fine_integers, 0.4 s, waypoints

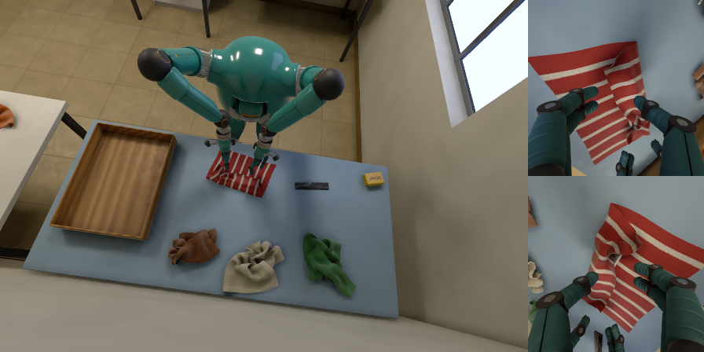R 396 -67 86, 36 11 -92, -88 -27 -38, 50, tips 0 -34 145, 12 33 146, -12 33 146. L 403 73 85, 37 -12 -92, 80 -46 38, 50, tips 0 34 145, 12 -33 147, -12 -33 147. Base. Camera 864 63 1117, -38 5 -92, -12 99 10
39614,-6750,8648,-22573,16738,-3324,4967,0,-3402,14547,1151,3273,14640,-1151,3277,14650,40298,7252,8511,24248,14368,3790,4973,0,3387,14542,1151,-3257,14687,-1152,-3334,14707,0,0,0

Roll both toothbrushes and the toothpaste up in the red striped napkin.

36310,-7732,9099,-27128,13472,-1650,4964,0,-3502,14547,1151,3373,14640,-1152,3377,14650,38678,10117,8858,28544,10263,1962,4981,0,3487,14541,1152,-3357,14687,-1151,-3341,14701,4,3,0
